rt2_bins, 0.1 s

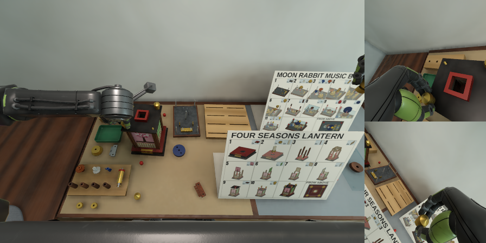R 352 -396 455, 0 0 -100, 92 40 0, 18, tips 15 28 124, 23 61 125, 6 61 125, -10 43 56, -22 42 51. L 411 206 217, 0 0 -100, -71 -70 0, 20, tips 15 -29 124, 24 -64 125, 7 -64 125, -10 -40 65, -21 -39 59. Base. Head 0 55. Camera 94 -1 680, 57 0 -82, 0 -100 0

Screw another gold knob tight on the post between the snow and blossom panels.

0 128 128 128 128 128 128 247 128 128 128 128 128 128 128 128 128 128 128 128 128 128 128 128 128 128 127 128 92 245 128 128 128 128 129 128 128 128 128 128 128 128 128 128 128 128 128 128 128 128
